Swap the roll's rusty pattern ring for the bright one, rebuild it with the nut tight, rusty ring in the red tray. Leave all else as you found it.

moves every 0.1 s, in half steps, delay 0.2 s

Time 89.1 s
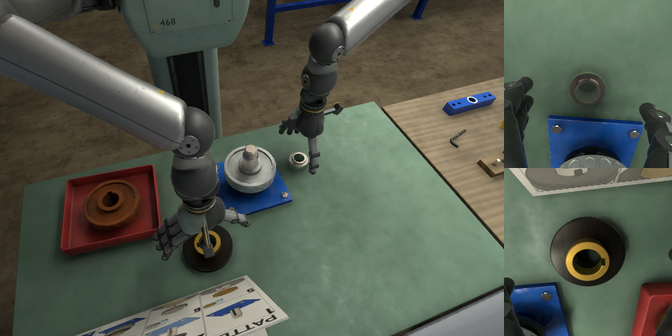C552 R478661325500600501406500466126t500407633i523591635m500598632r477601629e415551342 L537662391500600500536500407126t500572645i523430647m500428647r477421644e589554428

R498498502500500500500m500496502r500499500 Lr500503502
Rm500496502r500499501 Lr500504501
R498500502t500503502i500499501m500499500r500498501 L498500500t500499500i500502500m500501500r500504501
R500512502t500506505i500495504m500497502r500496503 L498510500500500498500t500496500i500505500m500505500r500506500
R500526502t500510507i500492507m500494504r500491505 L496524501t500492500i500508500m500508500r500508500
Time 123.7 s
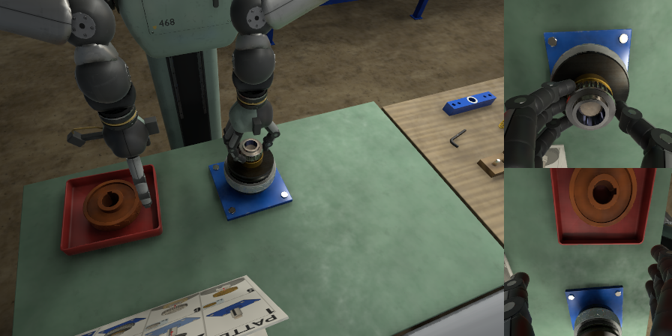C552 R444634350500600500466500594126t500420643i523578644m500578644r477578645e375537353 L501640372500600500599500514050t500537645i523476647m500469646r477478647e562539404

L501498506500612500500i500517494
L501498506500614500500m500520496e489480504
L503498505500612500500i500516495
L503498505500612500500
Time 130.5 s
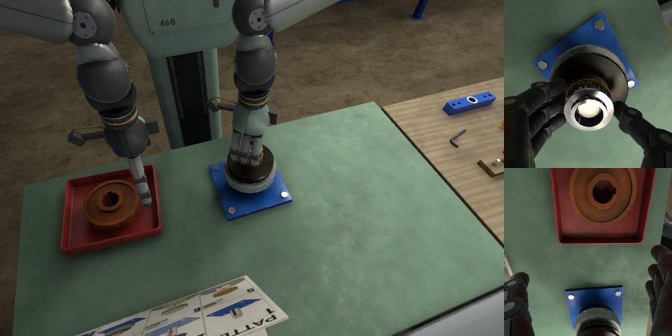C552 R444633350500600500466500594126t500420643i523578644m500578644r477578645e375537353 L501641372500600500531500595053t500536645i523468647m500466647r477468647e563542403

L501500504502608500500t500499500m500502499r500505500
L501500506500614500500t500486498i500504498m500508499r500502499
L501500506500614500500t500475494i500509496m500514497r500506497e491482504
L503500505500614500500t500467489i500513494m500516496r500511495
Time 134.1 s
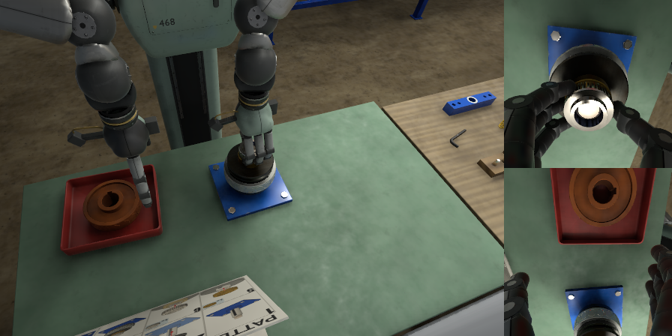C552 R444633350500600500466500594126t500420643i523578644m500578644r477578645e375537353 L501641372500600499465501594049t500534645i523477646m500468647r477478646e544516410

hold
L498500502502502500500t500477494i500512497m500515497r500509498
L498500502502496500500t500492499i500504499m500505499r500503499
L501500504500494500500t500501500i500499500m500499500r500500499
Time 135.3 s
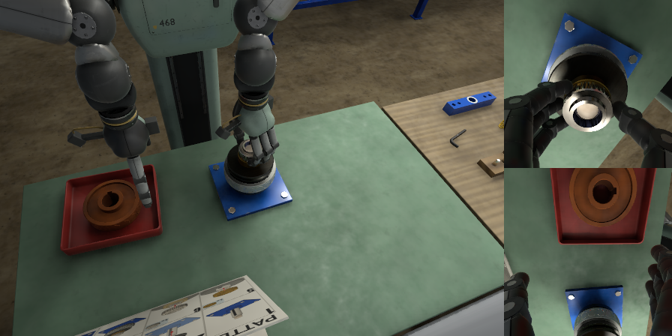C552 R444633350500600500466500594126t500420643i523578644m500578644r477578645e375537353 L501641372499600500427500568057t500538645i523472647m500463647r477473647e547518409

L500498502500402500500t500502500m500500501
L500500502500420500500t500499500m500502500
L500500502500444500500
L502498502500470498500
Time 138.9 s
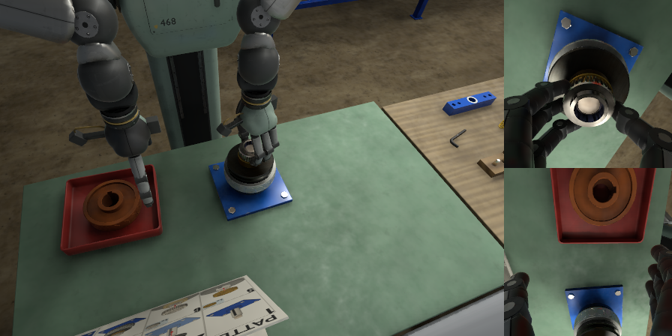C552 R445633350500600500466500594126t500420643i523578644m500578644r477578645e375537353 L503641373500600500441500581047t500533644i523471647m500469646r477488644e546518410

hold
L489498496498500500500t500480494i500520494m500513497
L489498496498494500500t500493499i500507499m500504500r500499501
L491496496498492502500t500501500i500499500m500499500r500500499
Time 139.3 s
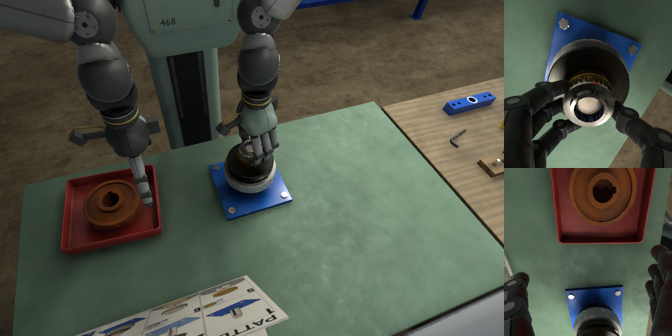C552 R445633350500600500466500594126t500420643i523578644m500578644r477578645e375537353 L503641373500600500442500581047t500533644i523471647m500469646r477488644e546518410

L491492496500494502500r500500499
L491482496t500501500i500499500r500499500e493490505
L491472496i500499500m500500499
L491466496498500500500t500502500i500497500m500498500r500498500
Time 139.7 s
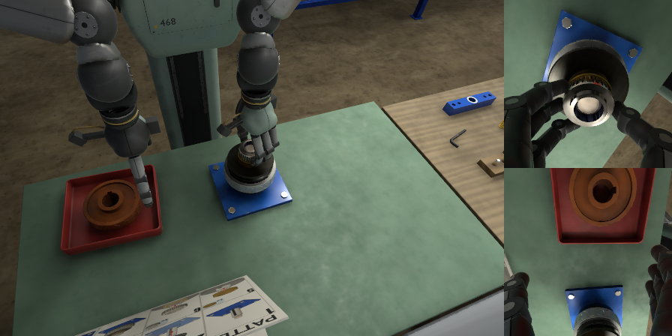C552 R445633350500600500466500594126t500420643i523578644m500578644r477578645e375537353 L503641373500600501437499578051t500535644i523469647m500467647r477486644e547518410

L493464497t500506500i500493500m500493500r500492500
L498466500498498500500t500511500i500490499m500490500r500482500
L507472505500494500500t500512500i500489499m500488500r500475500
L522474510500488500500t500513500i500489499m500488500r500475501
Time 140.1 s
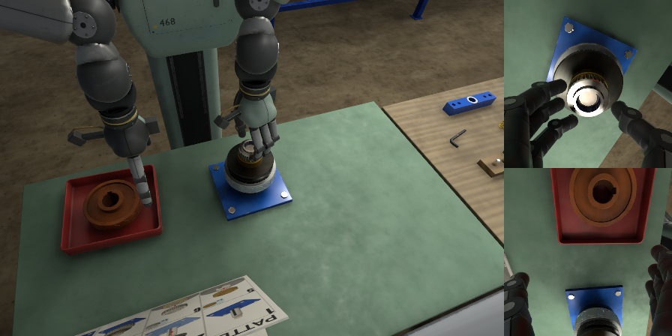C552 R444633350500600500466500594126t500420643i523578644m500578644r477578645e375537353 L501634372499600500438500578057t500538645i523465647m500463646r477480645e546514413

L538476515500482500500t500512500i500488500m500488500r500480501
L553476520500476500500t500513500i500488500m500488500r500485501
L562474524500470500500t500513500i500488500m500488500r500487500e563512542
L566474526500466500500t500512500i500488500m500488500r500488500e580530541
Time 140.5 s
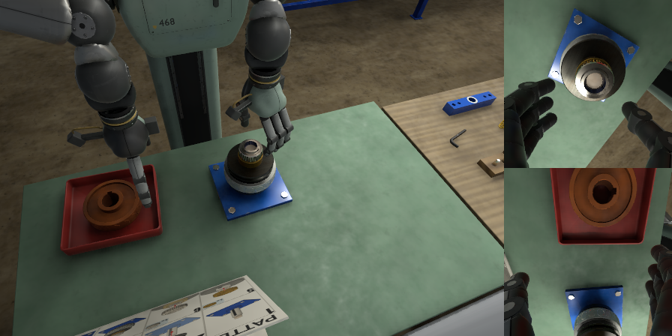C552 R444633350500600500466500594126t500420643i523578644m500578644r477578645e375537353 L509628375499600500428500569088t500553645i523450647m500447647r477451647e553511422

L566476526502468500500t500510500i500490500m500491500r500490500e571530541
L564478524502470498500t500507500m500495500e561528541
L560480523500470498500t500503500m500499500e553526541
L549484519500474498500t500499500m500501500e538516535
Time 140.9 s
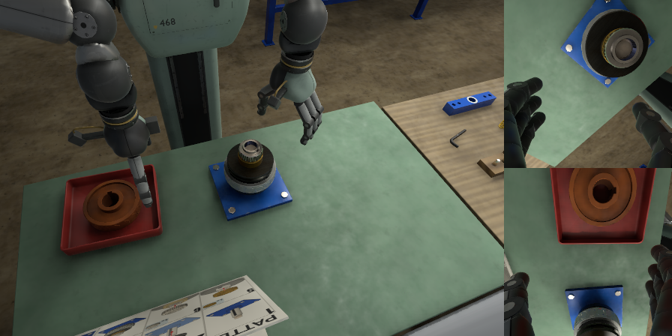C552 R444633350500600500466500594126t500420643i523578644m500578644r477578645e375537353 L522623379499600500414499552110t500564645i523439647m500436647r477439647e566516430

L535488513500482498500e525514524
L518492509t500499500m500501500e514512509
L505496503502498500500
hold
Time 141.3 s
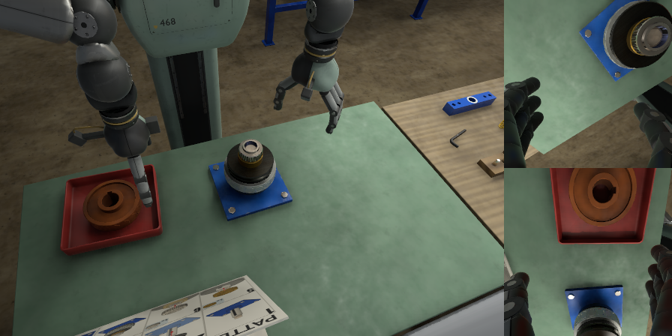C552 R444633350500600500466500594126t500420643i523578644m500578644r477578645e375537353 L532620383500600499407500536110t500564645i523437647m500437647r477438647e576520438

hold
hold
hold
hold
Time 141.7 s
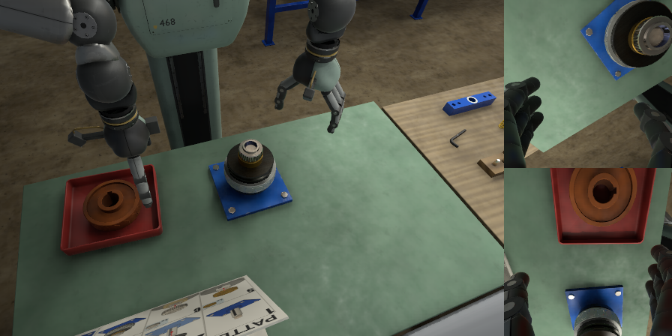C552 R444633350500600500466500594126t500420643i523578644m500578644r477578645e375537353 L532620383500600500407500536110t500565645i523437647m500437647r477438647e576521438

hold
hold
hold
hold
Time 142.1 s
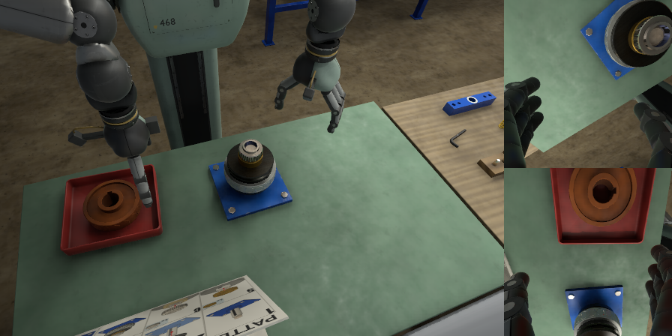C552 R444633350500600500466500594126t500420643i523578644m500578644r477578645e375537353 L532620383500600500407500536110t500565645i523437647m500437647r477438647e576521438

hold
hold
hold
hold
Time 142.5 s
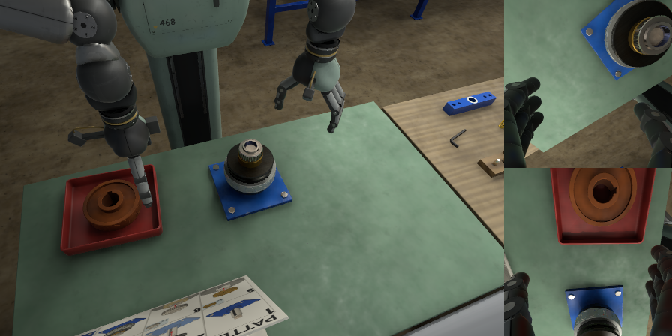C552 R444633350500600500466500594126t500420643i523578644m500578644r477578645e375537353 L532620383500600500407500536110t500565645i523437647m500437647r477438647e576521438

done
